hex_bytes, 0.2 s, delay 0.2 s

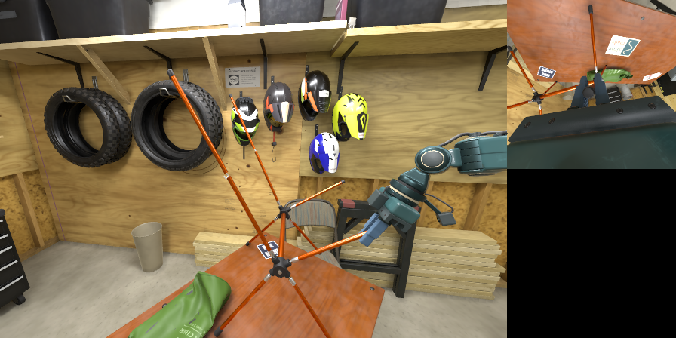R 269 279 412, -44 89 12, -30 -2 -96, 13. Camera 643, 0 25 97, 100 0 0

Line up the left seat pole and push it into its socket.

80F89B8108B27F585EFF0
